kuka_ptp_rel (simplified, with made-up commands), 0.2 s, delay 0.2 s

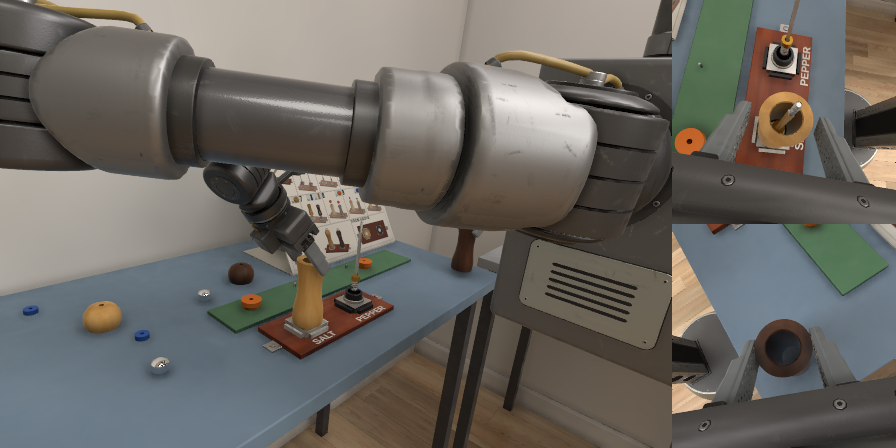R joints 110 85 -117 125 -48 17 -115, 409 -354 121, 22 61 -76, 94 -34 0, 49. L joints 95 53 -99 123 -46 15 -108, 445 160 138, -3 -64 -76, -100 4 0, 63. Torso joints 729. Camera -19 605 392, 65 -71 -28, -72 -69 9

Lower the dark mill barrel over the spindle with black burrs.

R: PTP_REL {A1 5.52, A2 -4.39, A3 -0.68, A4 2.53, A5 0.60, A6 1.00, A7 7.18}
R: GRIP(39.2)
L: PTP_REL {A1 0.96, A2 -0.23, A3 -2.31, A4 -7.00, A5 -0.95, A6 4.97, A7 -6.61}
